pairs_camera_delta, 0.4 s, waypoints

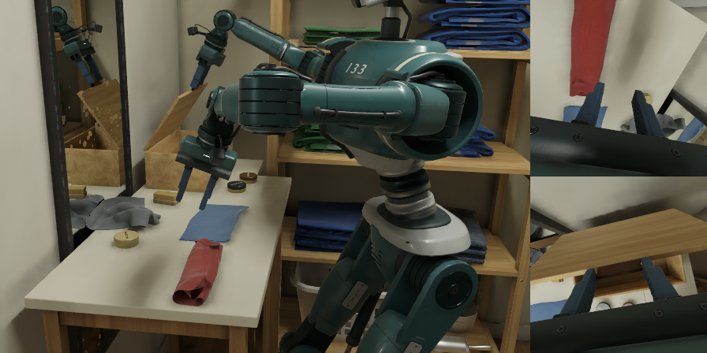R -211 -294 1709, -44 83 34, 15 -30 94, 60. L -149 46 1115, -36 88 32, -93 -35 -9, 38. Base. Camera 542, 2 -95 -30

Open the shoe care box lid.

R: position x=-9 y=-6 z=-1 rotation rx=+0.1 ry=-0.1 rz=+0.5 grip=-3 | L: position x=+0 y=+0 z=+0 | base forward=+0 left=+0 turn_left=+0.0
